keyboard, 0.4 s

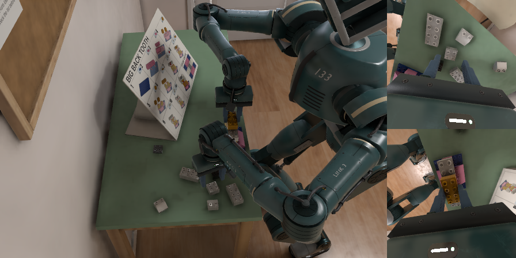R 98 849 779, 0 100 -1, -100 0 -4, 30. L 29 910 586, -1 100 0, -92 -1 -38, 51. Base. Camera 1694, -2 76 65, 100 3 0

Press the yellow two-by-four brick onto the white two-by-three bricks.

R> d1 f11 w1 x11
